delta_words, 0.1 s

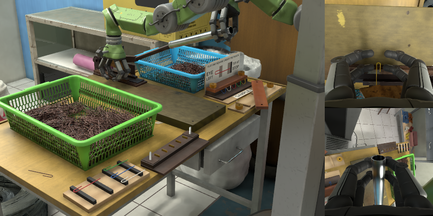R 193 340 1323, -17 77 -62, -65 -55 -52, 0, tips 19 -8 146, 18 1 144, -18 3 145, -18 -5 146. L -197 573 1562, -4 100 -6, -78 0 63, 20, tips 18 18 131, 18 -18 131, -18 -18 130, -18 18 131. Base. Camera 621, 0 41 91, 100 1 0

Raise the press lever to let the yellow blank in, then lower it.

R up 2 tipaway 0 open 1t500528479i500464468m500461465r500540464 L right 0 open 1t500500500i500499500m500500500r500500500 B500500500
